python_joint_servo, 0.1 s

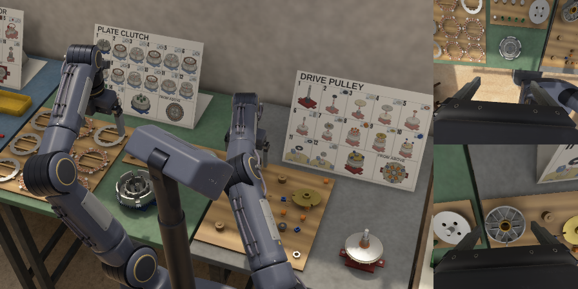R joints -45 77 -52 39 32 84 18, 593 81 72, 0 0 -100, -2 -100 0, 110. L joints -15 -5 -20 75 -23 107 -13, 323 392 356, 0 0 -100, 0 -100 0, 110. Torso joints 475. Base. Camera -654 -397 1432, 65 30 -70, 37 -93 -6
right.servo_j([-0.777, 1.336, -0.901, 0.683, 0.550, 1.460, 0.317])
right.gripper.move(0.110)
left.servo_j([-0.264, -0.094, -0.358, 1.304, -0.400, 1.867, -0.222])
left.gripper.move(0.110)
torso.move(0.475)
base.move(0.000, 0.000, 0.000)

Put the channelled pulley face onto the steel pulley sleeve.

right.servo_j([-0.781, 1.351, -0.890, 0.721, 0.552, 1.412, 0.308])
